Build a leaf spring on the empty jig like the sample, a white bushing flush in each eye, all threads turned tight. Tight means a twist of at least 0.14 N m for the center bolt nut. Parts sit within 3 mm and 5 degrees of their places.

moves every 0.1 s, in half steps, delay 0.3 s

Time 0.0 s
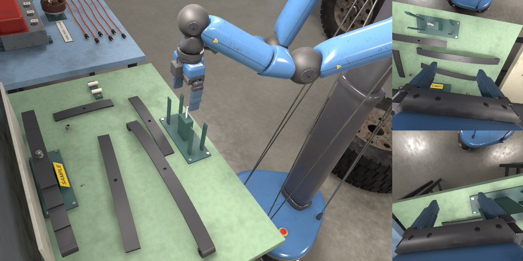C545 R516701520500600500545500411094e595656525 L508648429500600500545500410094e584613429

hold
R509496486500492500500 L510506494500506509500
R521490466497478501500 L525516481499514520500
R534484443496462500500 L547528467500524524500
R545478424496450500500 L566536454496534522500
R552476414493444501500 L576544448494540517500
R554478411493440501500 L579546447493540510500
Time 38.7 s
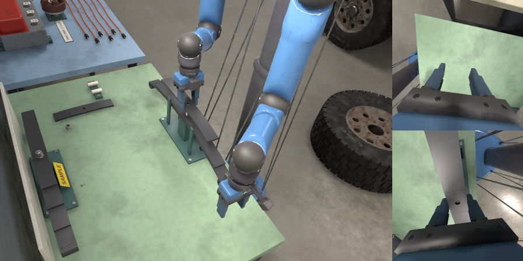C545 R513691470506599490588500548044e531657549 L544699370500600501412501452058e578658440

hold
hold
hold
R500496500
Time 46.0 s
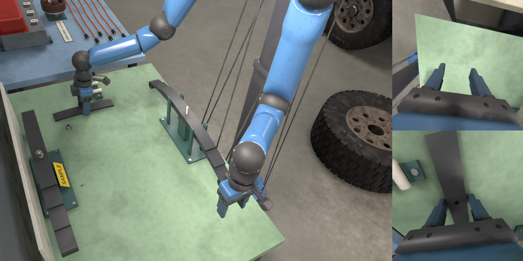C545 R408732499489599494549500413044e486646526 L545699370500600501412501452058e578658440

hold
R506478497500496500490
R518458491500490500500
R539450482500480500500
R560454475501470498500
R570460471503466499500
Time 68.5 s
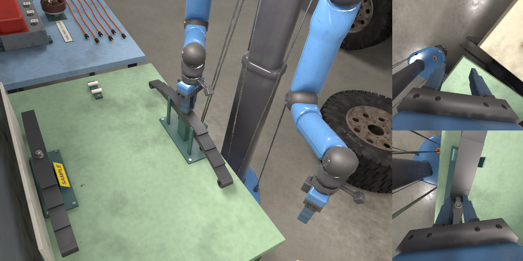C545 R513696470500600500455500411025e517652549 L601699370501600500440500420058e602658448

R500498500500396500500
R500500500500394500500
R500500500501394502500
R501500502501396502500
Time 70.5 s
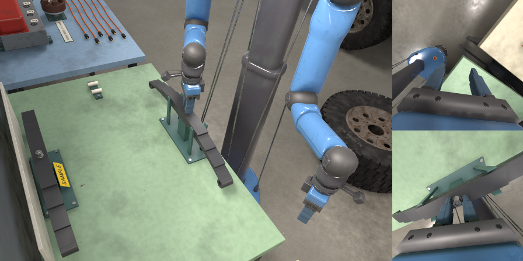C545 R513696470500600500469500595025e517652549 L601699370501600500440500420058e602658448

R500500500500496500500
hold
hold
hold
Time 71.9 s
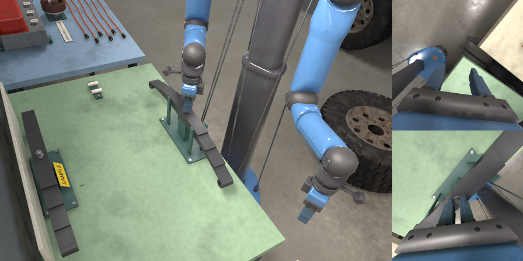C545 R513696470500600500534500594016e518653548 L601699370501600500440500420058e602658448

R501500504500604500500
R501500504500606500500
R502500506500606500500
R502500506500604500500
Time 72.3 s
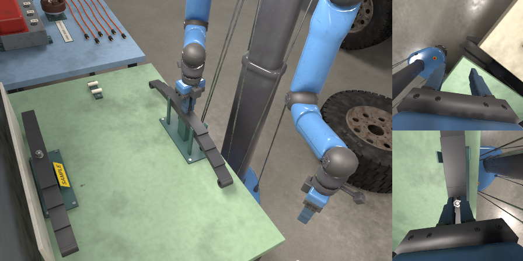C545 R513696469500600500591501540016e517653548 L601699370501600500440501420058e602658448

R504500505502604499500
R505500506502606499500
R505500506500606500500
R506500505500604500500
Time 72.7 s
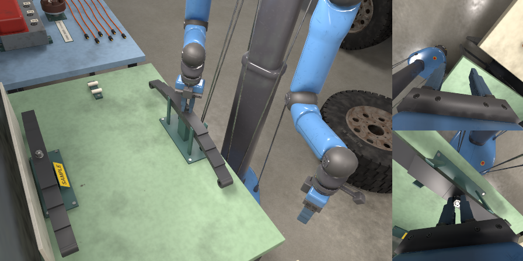C545 R512696469499600500592501462016e517653548 L601699370501600500440501420058e602658448

R506500505499606498500
R508500504499606498500
R507500502500604497500
R507500502500604497500
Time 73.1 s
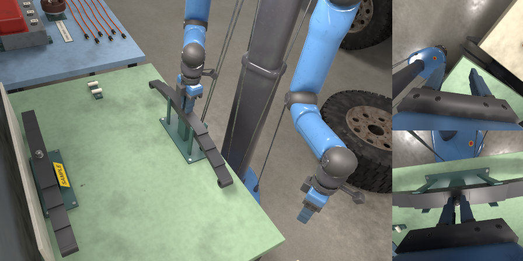C545 R512696470499600500536500407016e517652549 L600699370501600500440501420058e602658448

R508500501500606500500
R507500499500606500500
R507500499499604498500
R507500499499604498500
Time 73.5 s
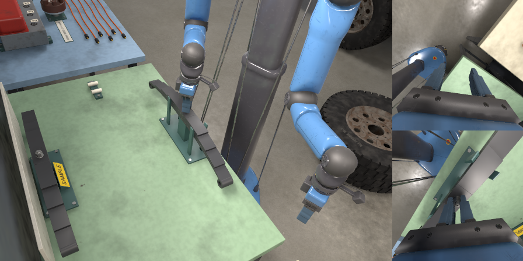C545 R512696470499600500467500406016e518653548 L600699370501600500440501420058e602658448

R506500498499596498510
R506500498499560498509
R506500498499522498500
hold
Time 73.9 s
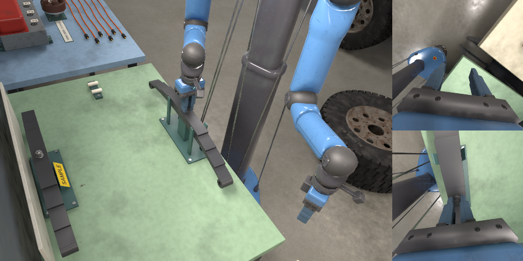C545 R513696470499600501406500467016e518653548 L601699371501600500440500420058e602658448

R503500498
R500500500
hold
hold
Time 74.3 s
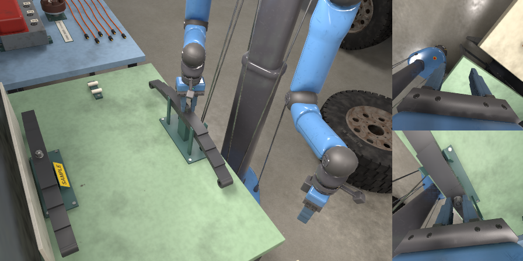C545 R513696470500600500401500485025e517653548 L601699370501600500440500420058e602658448

hold
hold
hold
R500500500500456500500
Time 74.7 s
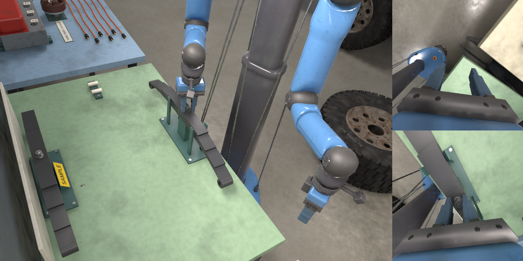C545 R513696470500600500401500484025e518653548 L601699370501600500440500420058e602658448

R500500500500410500500
R500500500500396500500
R500500500500396500500
R500498500500396500500
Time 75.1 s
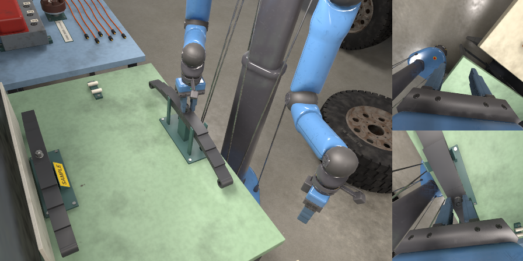C545 R513696470500600500408500462025e518653548 L601699370501600500440500420058e602658448

R500498500500394500500
R500500500500394500500
R500500500500396500500
R500500500500396500500
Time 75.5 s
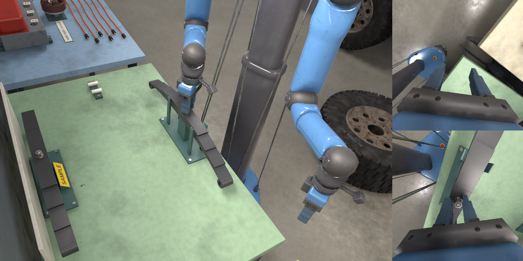C545 R513696470500600500473500404025e517653548 L601699370501600500440500420058e602658448

R500500500500394500500
R501500502502394499500
R501500502502394499500
R500500500500396500500
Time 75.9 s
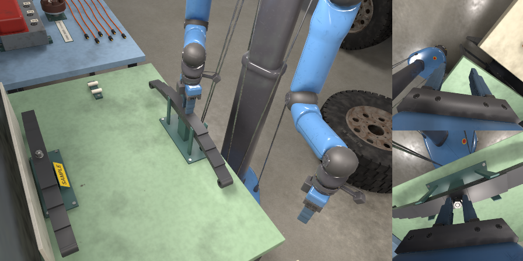C545 R513696470500600500542500409025e517652549 L601699370501600500440500420058e602658448

R500500500500396500500
R500498500500396500500
R500498500500394500500
R500500500500394500500
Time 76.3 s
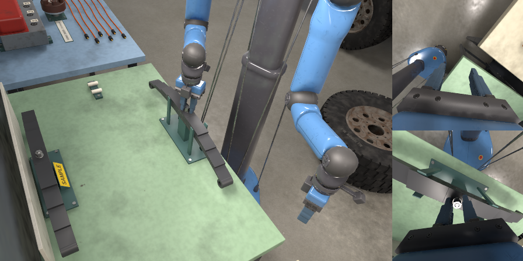C545 R513697470500600500594500467025e517652549 L601699370501600500440500420058e602658448

R500500500500396500500
R500500500500396500500
R500500500500394500500
R500500500500394500500
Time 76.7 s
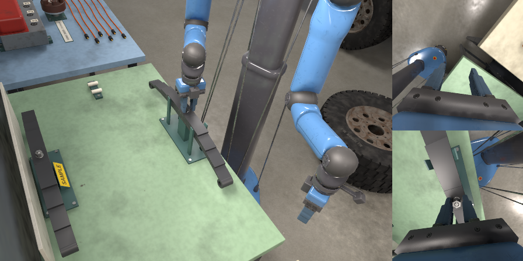C545 R513696470500600500584500554025e517652549 L601699370501600500440500420058e602658448

R500500500500396500500
R500500500500396500500
R500498500500394500500
R500498500500396500500
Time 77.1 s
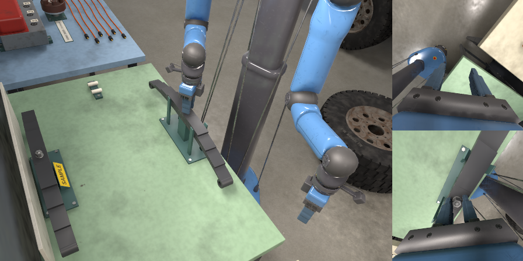C545 R513696470500600500519500598025e517652549 L601699370501600500440500420058e602658448

R500500500500404500484
R500500500500440500500
R500500500500478500500
hold
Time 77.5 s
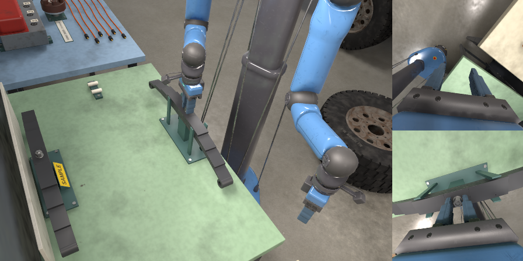C545 R513696470500600500445500583025e517652549 L601699370501600500440500420058e602658448

hold
hold
hold
hold
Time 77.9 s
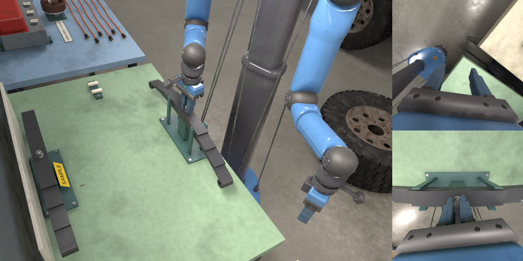C545 R513696470500600500437500578016e517653549 L601699370501600500440500420058e602658448

hold
R500500500500544500500
R500500500500590500500
R500500500500604500500
R500500500500604500500
R500500500500606500500
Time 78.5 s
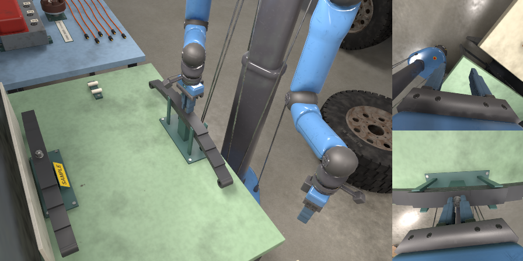C545 R513696470500600500457500590016e518653548 L601699370501600500440500420058e602658448

R501500502500606500500
R501500502500604500500
R501500502501604502500
R501500504501606502500
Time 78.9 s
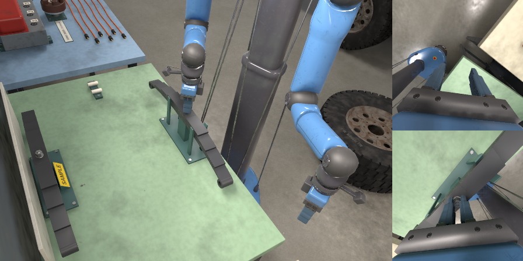C545 R513696470500600500525500597016e518653548 L601699370501600500440500420058e602658448

R501500504500606500500
R502500503500604500500
R502500503500604500500
R504500505500606500500
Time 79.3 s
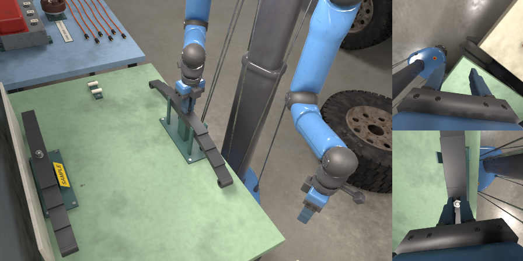C545 R513697470500600500592500540016e518653548 L601699370501600500440501420058e602658448

R504500505500606500500
R504500505500604500500
R505500504500604500500
R505500504500606500500
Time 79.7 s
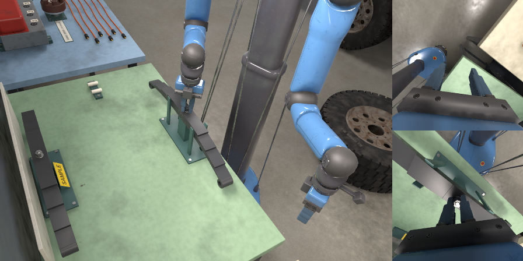C545 R513697470500600500596500471016e517653548 L601699370501600500440501420058e602658448

R505500504500604500500
R505500504500604500500
R507500502499604498500
R507500502499606498500
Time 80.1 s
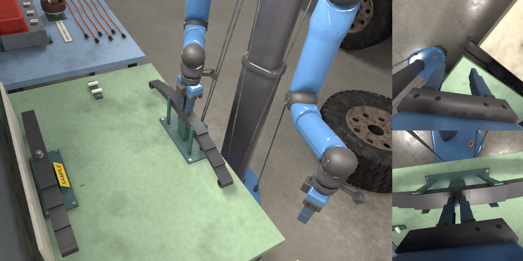C545 R512697470499600500536500407016e517653548 L600699370501600500440501420058e602658448

R506500501500606500500
R506500501500604500500
R506500501499604498500
R506500501499604498500
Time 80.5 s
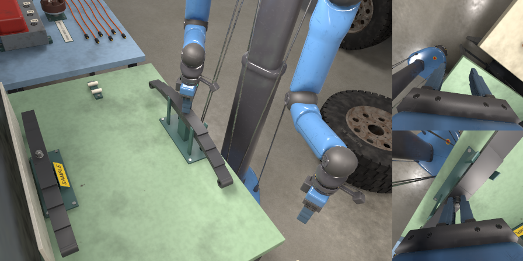C545 R512697470499600500457500410016e517653548 L601699370501600500440501420058e602658448

R504500499500596500510
R504500499500560500509
R504500499497522500500
hold
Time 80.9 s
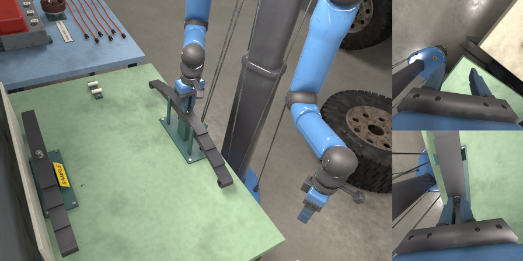C545 R513697470500600500409500458016e518652549 L601699370501600500440501420058e602658448

hold
hold
hold
hold
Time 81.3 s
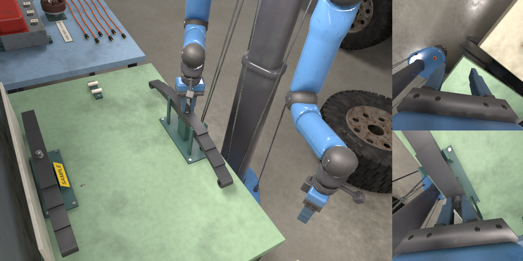C545 R513697470500600500401500485025e517652549 L601699370501600500440500420058e602658448

hold
R500498500500454500500
R500498500501410502500
R500500500501396502500
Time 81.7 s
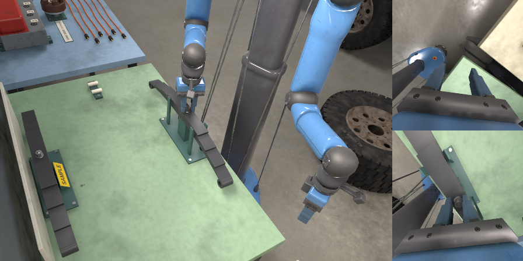C545 R513697470500600500401500484025e518652549 L601699370501600500440500420058e602658448

R500500500502396499500
R500500500502396499500
R500500500500396500500
R500500500500394500500
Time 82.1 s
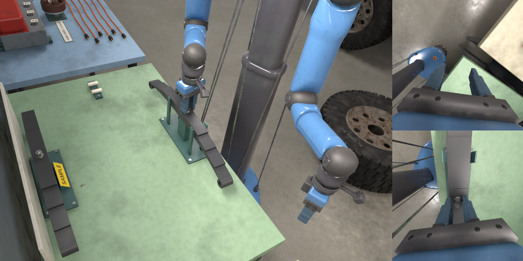C545 R513697470500600500438500422025e517652549 L601699370501600500440500420058e602658448

R500500500500394500500
R500500500502396499500
R500500500502396499500
R500498500500394500500
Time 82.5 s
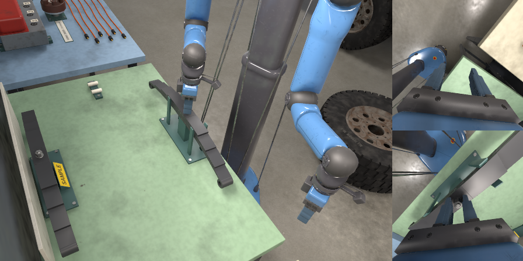C545 R513697470499600500513500401025e517652549 L601699370501600500440500420058e602658448

R500498500500394500500
R501500502500396500500
R501500502500396500500
R500500500500394500500
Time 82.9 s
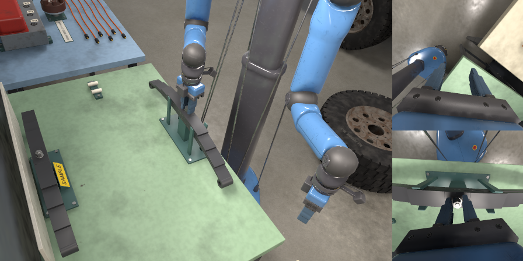C545 R513697470500600500575500433025e517653549 L601699370501600500440500420058e602658448

R500500500500394500500
R500500500502396499500
R500500500502396499500
R500500500500394500500
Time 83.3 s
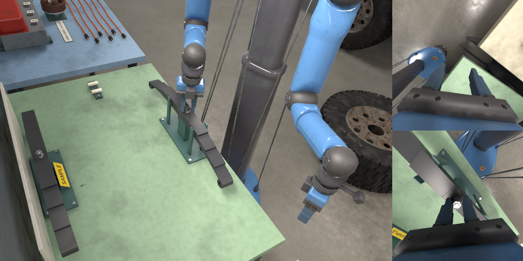C545 R513697470500600500598500517025e517652549 L601699370501600500440500420058e602658448

R500498500500394500500
R500498500500396500500
R500500500500396500500
R500500500500394500500
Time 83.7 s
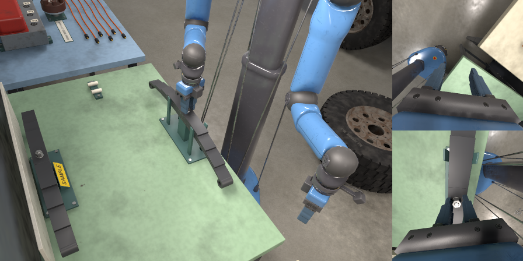C545 R513697470500600500564500577025e517652549 L601699370501600500440500420058e602658448

R500500500500394500500
R500500500500396500500
R498500501500404500484
R498500501500440500500
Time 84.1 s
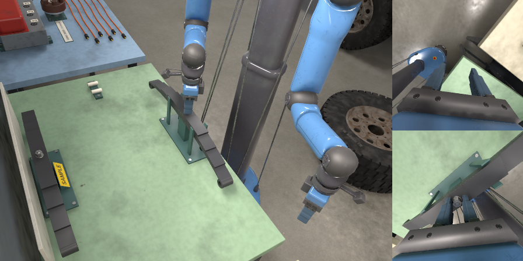C545 R513697470500600500489500599025e517653548 L601699370501600500440500420058e602658448

hold
R502498499500496500500
hold
hold
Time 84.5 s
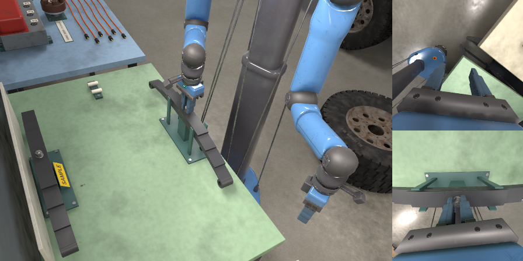C545 R513697470500600500437500578016e517652549 L601699370501600500440500420058e602658448

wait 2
R502500499500546500500
R502500499500590500500
R500500500500604500500
R500500500500604500500
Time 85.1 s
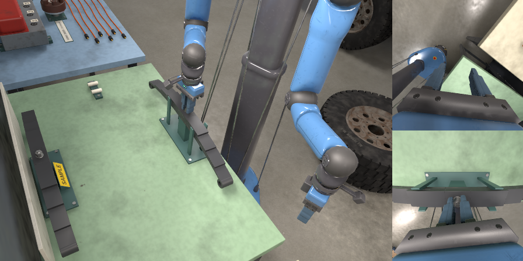C545 R513697470499600500440499580016e517653548 L601699370501600500440500420058e602658448

R501500502498606501500
R501500502498606501500
R501500502500604500500
R501500502500606500500
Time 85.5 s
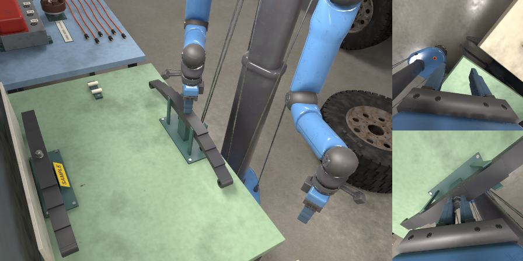C545 R513697470500600500505500600016e517653548 L601699370501600500440500420058e602658448

R502500503500606500500
R502500503500604500500
R502500503500604500500
R502500503500606500500
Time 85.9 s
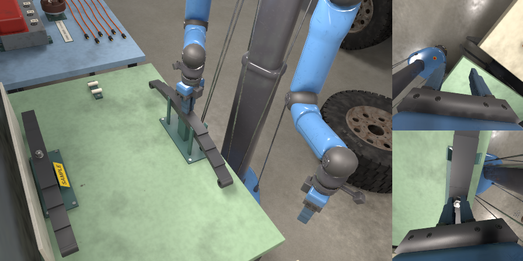C545 R513697470499600500582500557016e517653548 L601699370501600500440501420058e602658448

R504500505500606500500
R504500505500604500500
R504500505500604500500
R505500504500606500500
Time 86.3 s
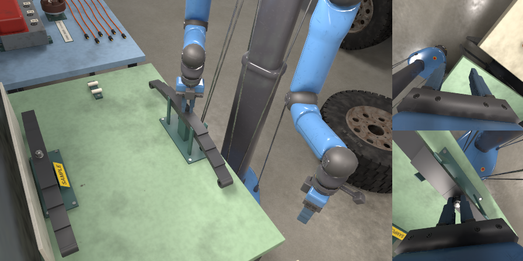C545 R513697470500600500598501481016e517653548 L601699370501600500440501420058e602658448

R505500504500606500500
R505500504500606500500
R505500504500604500500
R507500502499604498500
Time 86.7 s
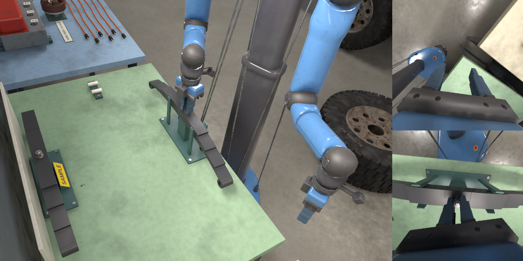C545 R512697470499600500554501416016e517653548 L600699370501600500440501420058e602658448

R507500502499606498500
R506500501500606500500
R506500501500604500500
R506500501499604498500
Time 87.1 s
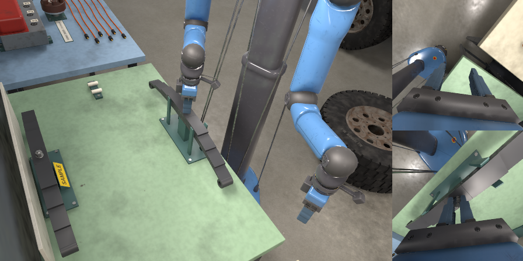C545 R512697470499600500477500403016e517652549 L601699370501600500440501420058e602658448

R506500501499604498500
R504500499500598500510
R504500499500560500509
R504498499498520501500
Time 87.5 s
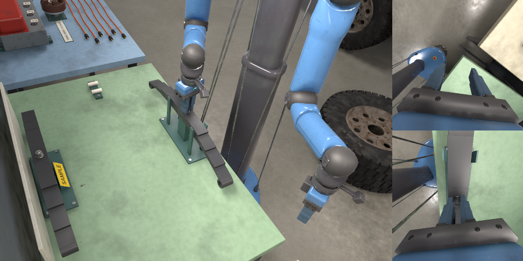C545 R512697470500600500419500441016e518653549 L601699370501600500440501420058e602658448

hold
R504498499499500498500
hold
R500500500
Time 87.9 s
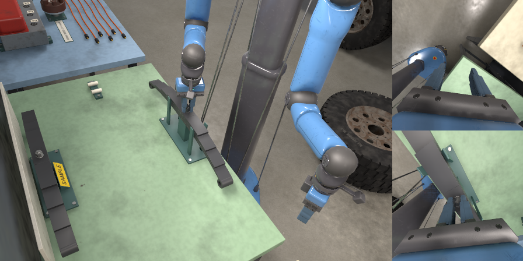C545 R513697470499600500401499484020e517652549 L601699370501600500440501420058e602658448

hold
hold
hold
R500500500500456500500
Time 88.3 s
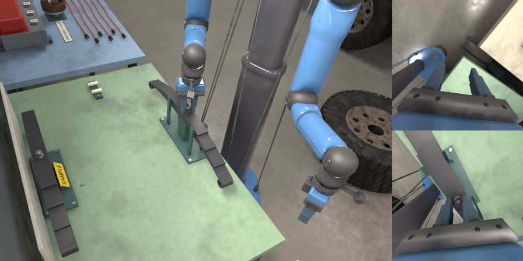C545 R513697470500600500401500484025e518652549 L601699370501600500440500420058e602658448

R500500500500410500500
R500500500500396500500
R500500500500396500500
R500500500500394500500
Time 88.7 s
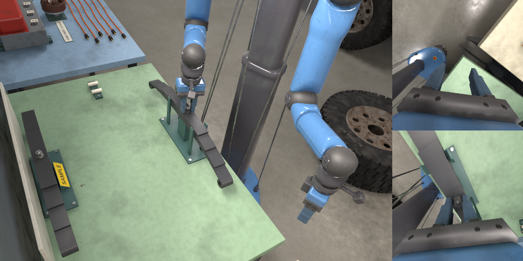C545 R513697470500600500408500462025e518652549 L601699370501600500440500420058e602658448

R500498500500394500500
R500498500500396500500
R500500500500396500500
R501500502500396500500
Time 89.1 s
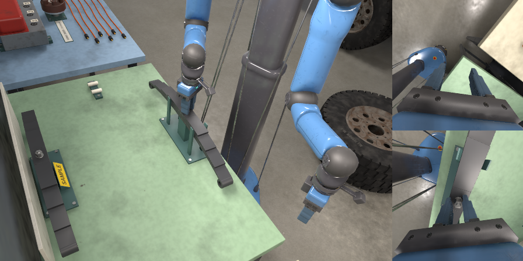C545 R513697470500600500455500411025e517652549 L601699370501600500440500420058e602658448

R501500502500394500500
R500500500500394500500
R500500500503396500500
R500500500501396502500
